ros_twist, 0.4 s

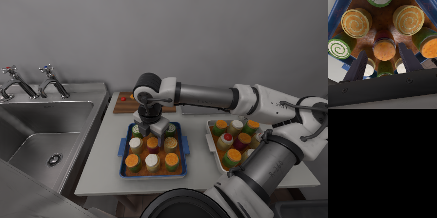R 474 168 91, -1 1 -100, -21 -98 -1, 61. Base. Head 22 45. Camera 246 30 509, 66 26 -71, 37 -93 0

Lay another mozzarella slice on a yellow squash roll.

twist: {linear: {x: 0.180, y: 0.089, z: 0.020}, angular: {x: 0.00, y: 0.00, z: 0.00}}
gripper: {position: 0.058}
cmd_vel: {linear: {x: 0.000, y: 0.000}, angular: {z: 0.000}}
head: {pan: 0.00, tilt: 0.00}
